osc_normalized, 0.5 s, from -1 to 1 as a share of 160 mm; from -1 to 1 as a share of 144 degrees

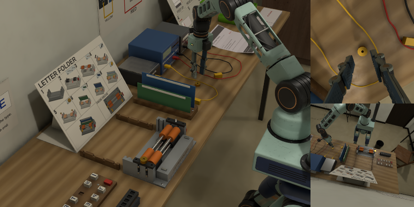R 516 -375 77, 0 0 -100, -40 -92 0, 38. Base. Camera -127 1247 1150, 38 -72 -58, -88 -47 0

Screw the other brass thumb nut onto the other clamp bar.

[0.000, -0.021, -0.033, 0.001, -0.001, -0.005, 0.45, 0.000, 0.000, 0.000]
